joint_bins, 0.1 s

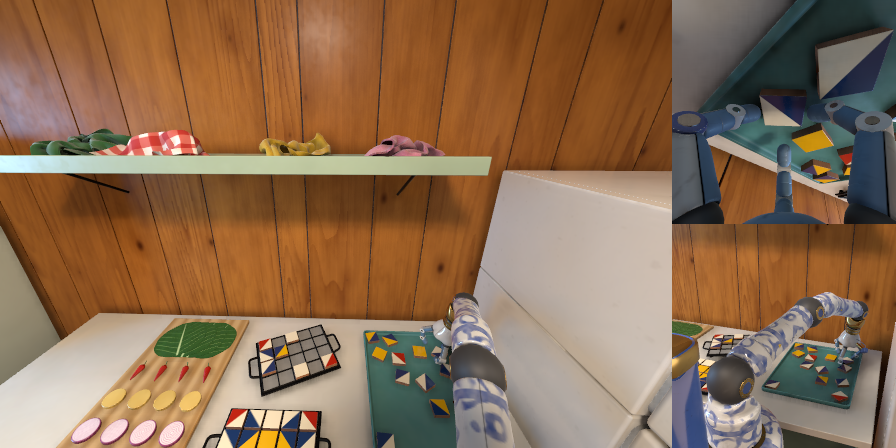R joints 17 71 -12 40 27 65 -141, 713 -185 22, 19 17 -97, -35 93 9, 57, tips 0 -37 139, 32 18 139, -31 18 138. Torso joints 503. Base. Camera 33 154 767, 93 3 -35, 4 -100 0

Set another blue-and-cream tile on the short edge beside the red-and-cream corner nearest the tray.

128 128 128 128 128 128 128 87 128 128 128 128 128 127 129 128 127 128 128 128 128
